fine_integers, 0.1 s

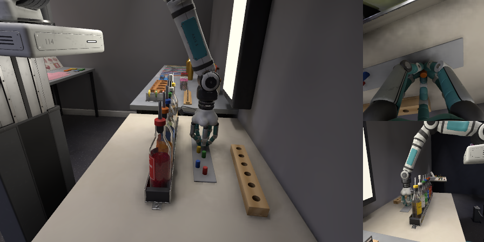R 590 165 20, 0 0 -100, 88 47 0, 10, tips 0 -13 146, 12 -4 146, 8 11 146, -8 11 146, -12 -4 146. Base. Camera 625 -525 401, -17 91 -39, 98 20 4
58970,16545,2042,16142,26912,35,1022,0,-1273,14597,1158,-393,14573,771,1076,14606,-764,1096,14582,-1210,-434,14575,0,0,0

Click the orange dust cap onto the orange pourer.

58946,16558,2526,16142,26911,37,0,0,-276,14007,-127,71,13773,-70,-143,13723,59,-127,13711,144,47,13716,0,2,-1
